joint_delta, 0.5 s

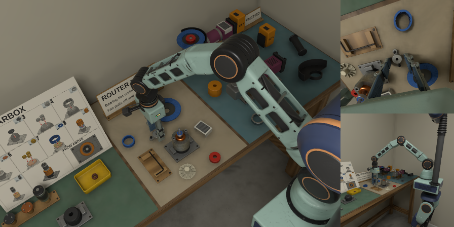R joints -8 49 15 84 -15 49 -61, 579 170 29, 0 0 -100, 100 -2 0, 47. Torso joints 430. Base. Camera -111 485 1118, 53 -30 -80, -59 -80 -10

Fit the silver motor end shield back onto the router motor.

R499504499501499494501479 B500500500
